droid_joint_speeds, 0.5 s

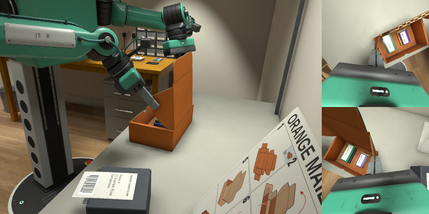R joints 89 42 -98 110 65 -48 30, 632 -74 955, 46 44 -77, 73 -68 5, 2. L joints 76 47 -73 117 70 -89 45, 573 183 978, 31 -8 -95, -37 -93 -4, 2. Torso joints 615. Base. Camera 1009 -572 1213, -53 75 -39, 81 59 3

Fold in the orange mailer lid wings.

[-0.40, -0.27, 0.23, 0.29, -1.13, -0.93, 1.48, 1.00, -0.07, -0.27, -0.08, 0.18, -0.53, -0.40, 1.40, 1.00, -0.008, 0.000, 0.000, 0.000]
